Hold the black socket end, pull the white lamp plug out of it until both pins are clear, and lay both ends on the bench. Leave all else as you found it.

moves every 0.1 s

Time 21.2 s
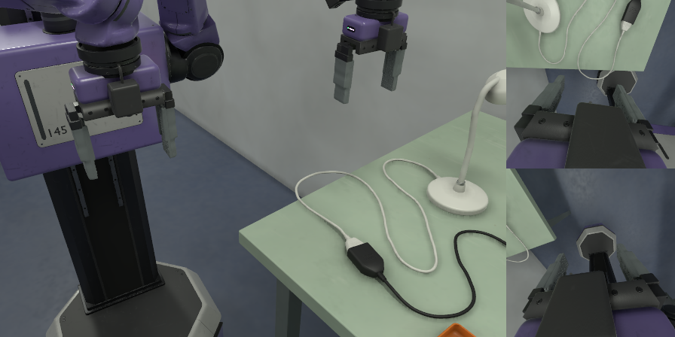C534 R462574373500600500412500452094e378515377 L550574426500600500412500452094e470507447

L500500500500500500466
L500502497
L500506493
L499513485501501501500
L499522475502502501500
L499531465503502501500
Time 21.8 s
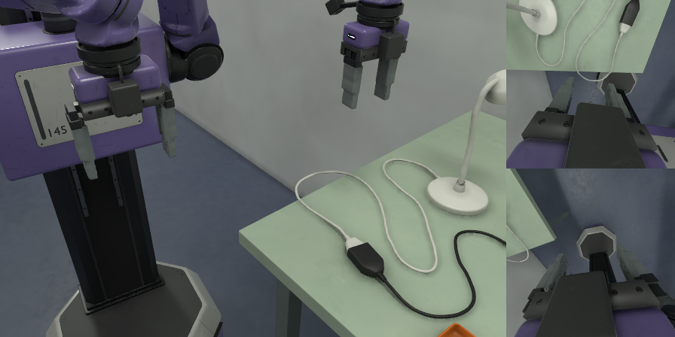C534 R462574373500600500412500452094e378515377 L550577423499600501412500453060e471508445

L499539457503503501500e518512481
L499544451503503502500e523514480
L499546448503503502500e528514483
L499547447504503502500e528519478
L499547447503503502500
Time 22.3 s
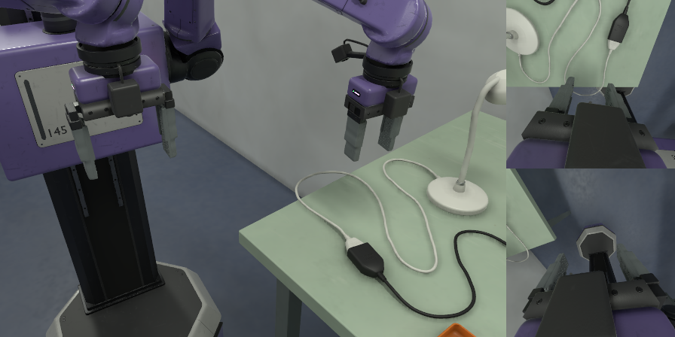C534 R462574373500600500412500452094e378515377 L550593405497600506410500456060e479513437

L498547447503504501500
L498548446503504501500
L498545449503503501500
L499542453503503502500
L499534462
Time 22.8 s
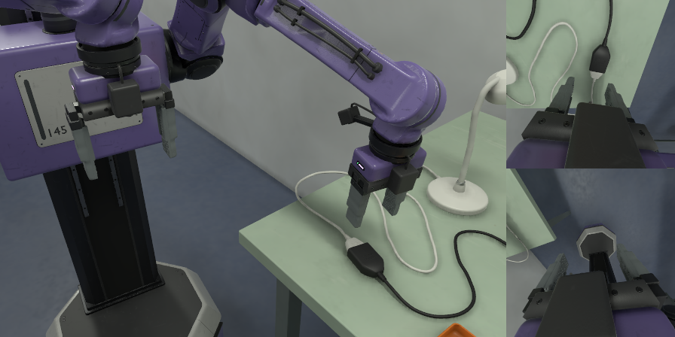C534 R462574373500600500412500452094e378515377 L549610385495599511408500460060e489526425

L499526472501502501500
L500516482
hold
L500503496
hold
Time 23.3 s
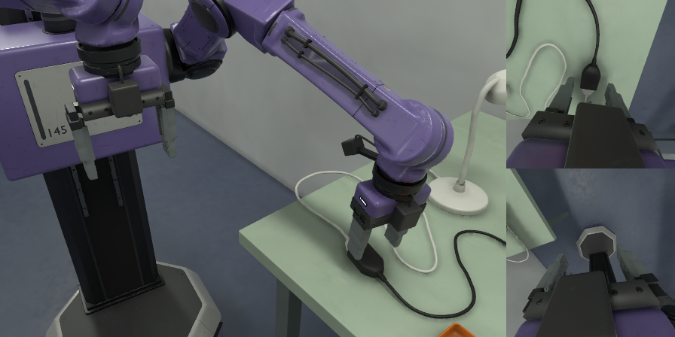C534 R462574373500600500412500452094e378515377 L549617378495599513408500462060e492532422

L500500500500500500500
L500500500
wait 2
L500502500
L500504501
L499509502
L499514503
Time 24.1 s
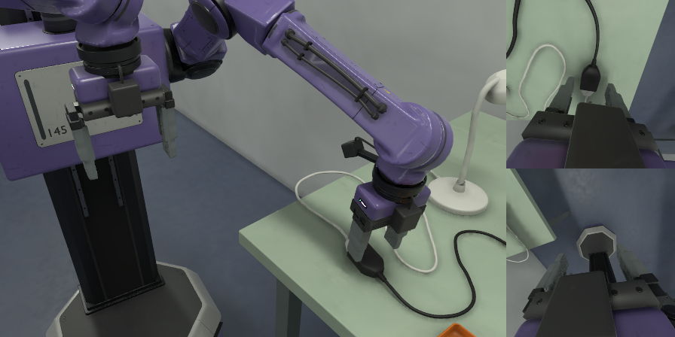C534 R462574373500600500412500452094e378515377 L549618378494599513408500462060e492533421

L498518503
L498520504e498508494
L499519503
L499517503
L499513502
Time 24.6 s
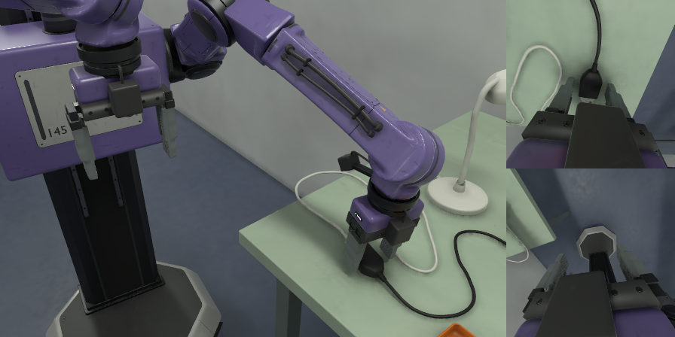C534 R462574373500600500412500452094e378515377 L548625379494599513408500461060e492535420

L499509501
hold
L500503500
hold
L500501501500500500460
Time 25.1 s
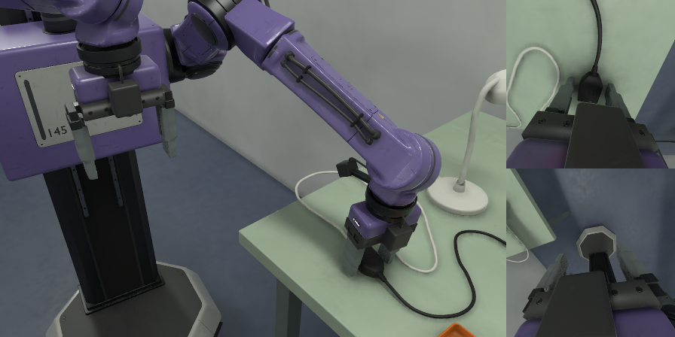C534 R462574373500600500412500452094e378515377 L548628379495599513408500462060e492536419

L500500501500500500460
L500500501500500500460
L500499500500500500490
L500499500500500500490
L500499500500500500490
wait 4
R505503501501500498460 L500498500
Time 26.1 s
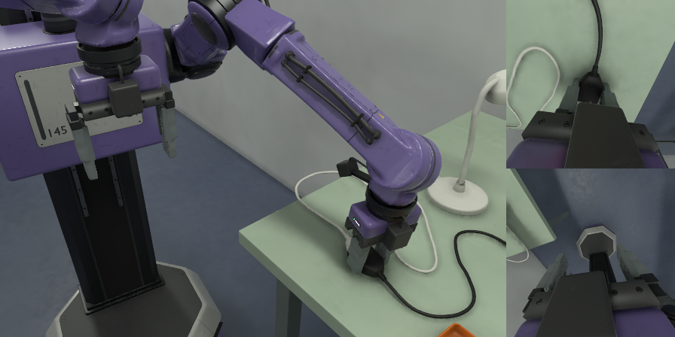C534 R462574373500600500412500452094e378515377 L548628379495599513408500462040e492536419

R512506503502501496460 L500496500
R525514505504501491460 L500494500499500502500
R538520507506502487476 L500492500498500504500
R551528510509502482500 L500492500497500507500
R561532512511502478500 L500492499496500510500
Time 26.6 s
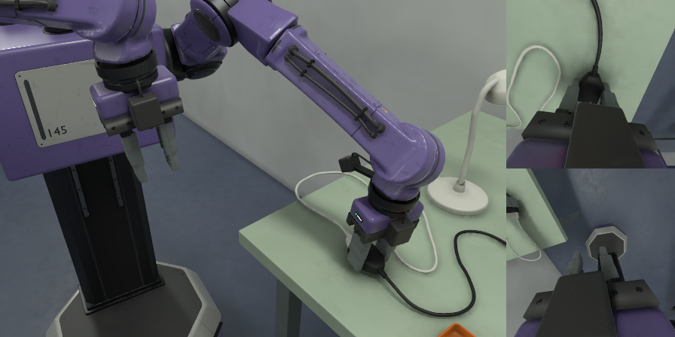C534 R472579375511599505412512454034e382520373 L548626379492599511408496462040e494535420

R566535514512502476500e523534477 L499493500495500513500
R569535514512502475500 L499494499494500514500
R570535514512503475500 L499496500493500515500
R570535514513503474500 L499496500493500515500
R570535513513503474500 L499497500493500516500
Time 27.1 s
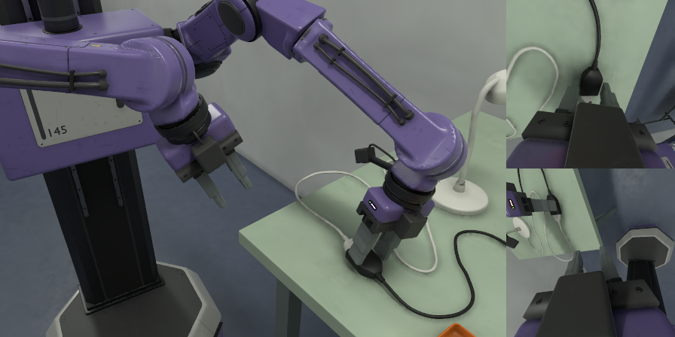C534 R497592380541589519420545460034e392534365 L548623379474596504410477463041e503535425

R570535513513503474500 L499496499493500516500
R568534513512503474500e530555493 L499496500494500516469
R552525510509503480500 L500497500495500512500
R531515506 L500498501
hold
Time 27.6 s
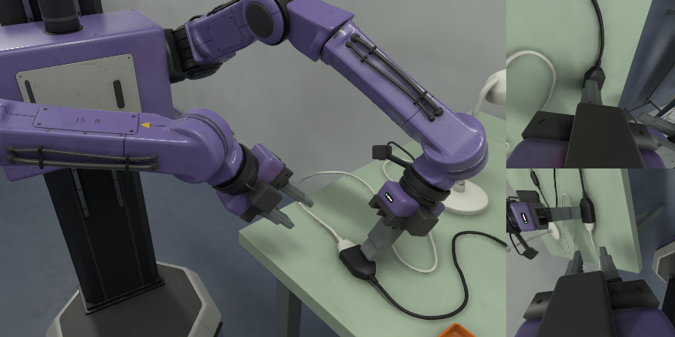C534 R520604384564571529435570471034e402552362 L548622379457590497416459465000e512538429

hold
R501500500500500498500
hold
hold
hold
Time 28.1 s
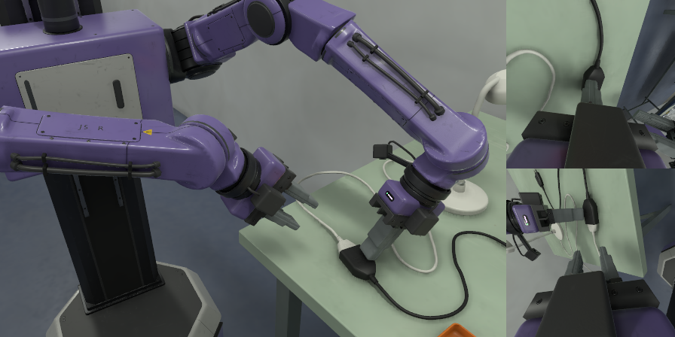C534 R521604384566569529437572472034e402553362 L548622379456590497416458465000e513538430

L499500500500500500540
L499499500501500498540
L499499500502500496540
L499499499503500492529
L497498498505500488500
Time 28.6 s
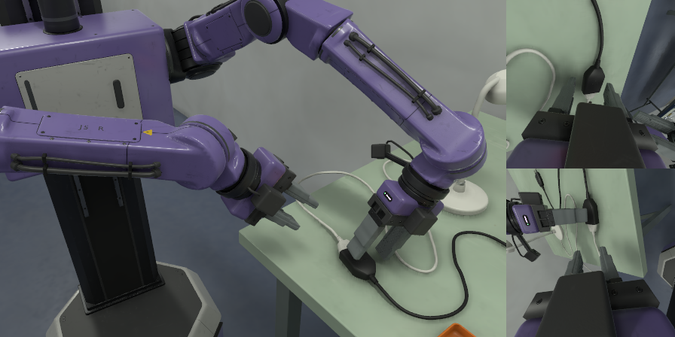C534 R521604384566569529437572471034e402553362 L548622379458591498415460465054e511537429

L496498497507500484500
L495497497508500481500
L496497497509500480500
L496498497508500480500
L497500498507500483500
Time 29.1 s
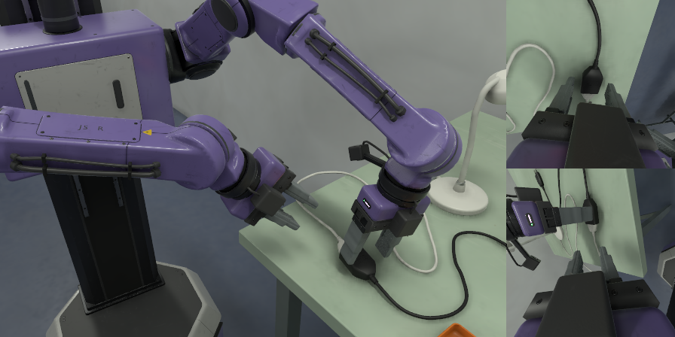C534 R521604384566569529437572471034e402553362 L546621378479598506409483462059e498533424

L497504499506500486500
L498509501504500490500
L498514501503500494500
L498515502
L498514501
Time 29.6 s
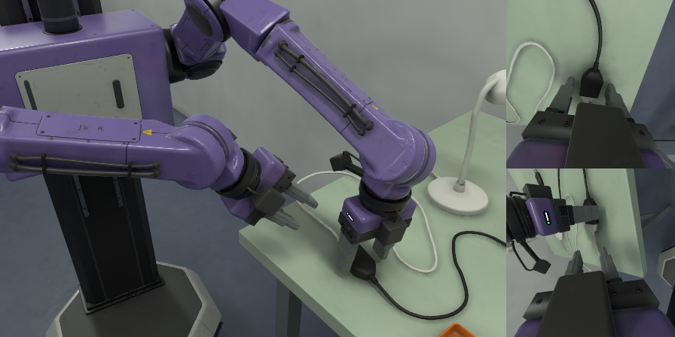C534 R521604384566569529437572471034e402553362 L545625378494599513408500461059e491534420

L499510501
L499507501
hold
hold
L500501500
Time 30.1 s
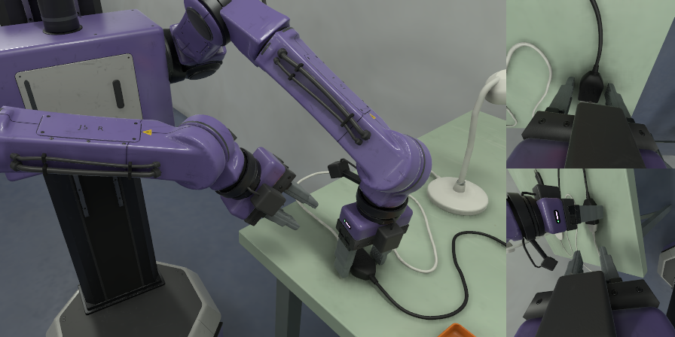C534 R521604384566569529437572471034e402553362 L545627378495599513408500461059e491535420

L500501500500500500460
L500501500500500500460
L500500500500500500460
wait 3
R501501500 L500498500
R502502500501500499500 L500496500499500501500
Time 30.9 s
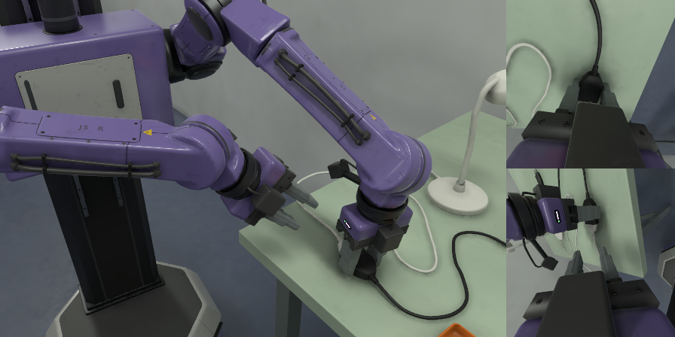C534 R521604384566569529437572471034e402553362 L545628378495599513408500461040e491535420

R505503501501500498500 L500492500498500504500e504497503
R508505501502500496500 L500490500497500507500
R511506502502501495500 L500490500495500512500
R513508501503501494500 L500491500493500516500
R514509502503501493500 L499493499492500519500
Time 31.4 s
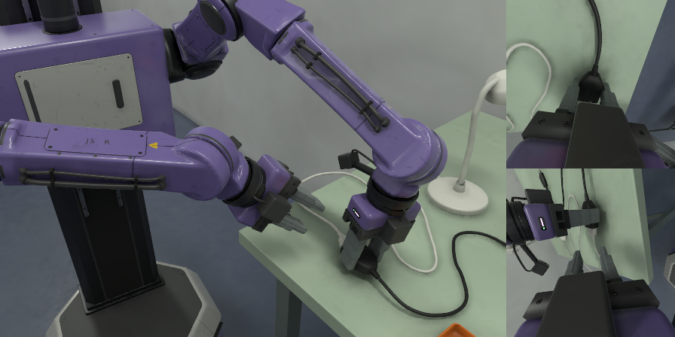C534 R525607384570565530441576474034e403557361 L545624378482598508409486462040e496534422

R515509502503501493500 L499494500491500520500
R515510502504501493500 L499494499491500521500
R514509501504501493500 L499494500491500521500
R513509501503501493500 L500494500491500520500
R512507501503500494500 L500494500492500518500
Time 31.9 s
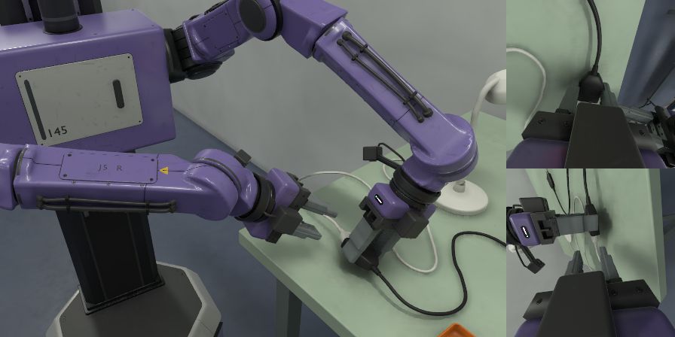C534 R531610385576556532448583478034e406565361 L544622378457590497416458465040e510536429

R509506502502500495500 L500495500494500514500
R506504501 L499497500495500510500
L499498500497500506500
R501501500
L500499500
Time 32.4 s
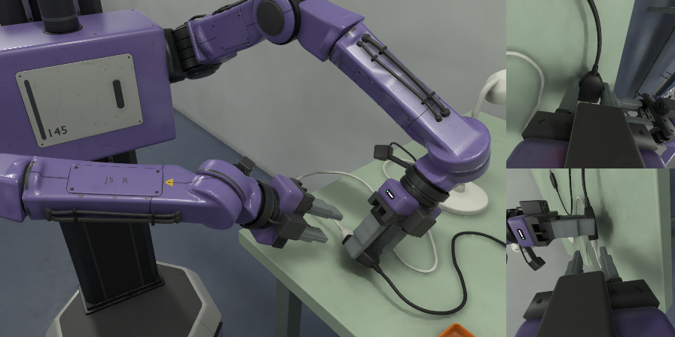C534 R533612385578553533451585479034e407569362 L544621378447584492421447467040e516539432

hold
R500500500
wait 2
R501502501
R503504502
R507509504
R511513505500500499500
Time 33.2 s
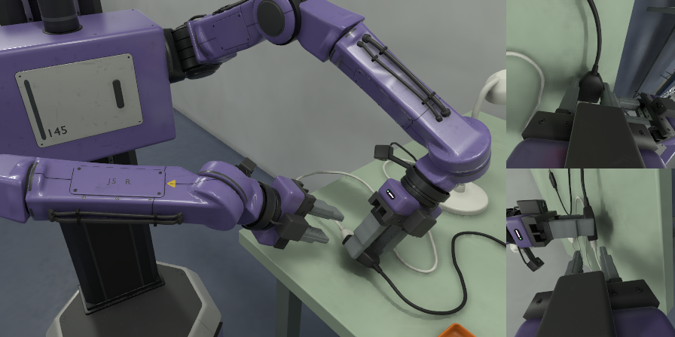C534 R534613386578553533451585479034e408570363 L544621378447584492422447467040e517539432

R513516506
R514517507
R514515506
R513512506
R511509505
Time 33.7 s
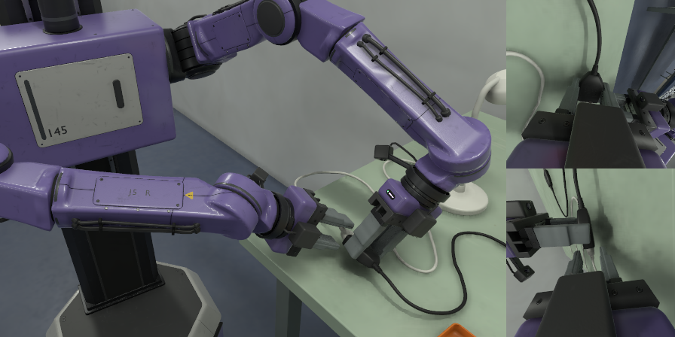C534 R539619388578553533452585479034e413576367 L544621378447584492422447467040e517539432

R510507504
R507505504
R505503502
R503502502
hold
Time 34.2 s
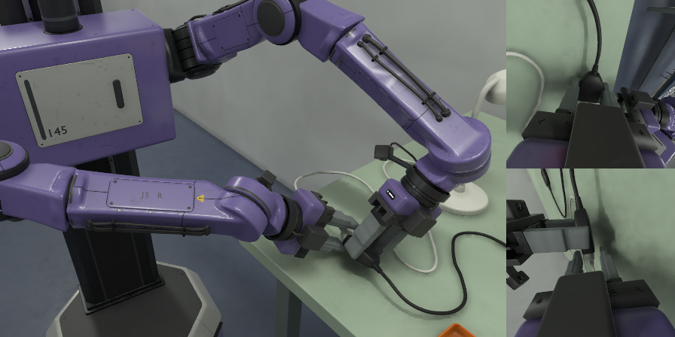C534 R542621389578553533452585479034e416578370 L544621378447584492422447467040e517539432

hold
R500500500499500500466
hold
hold
hold
